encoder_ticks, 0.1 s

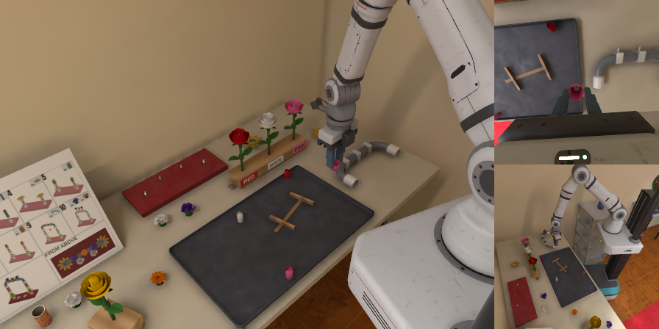R joints 0 47 115 0 17 -21, 528 -2 845, 1 0 -100, 34 -94 0, 29. Torso joints 596. Base. Camera -202 500 1553, 73 -24 -63, -36 -93 -6
2051,2585,3361,2052,2240,1813,29,596,0,0,2048

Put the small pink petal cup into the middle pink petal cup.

2048,2582,3262,2051,2342,1818,29,596,0,0,2048
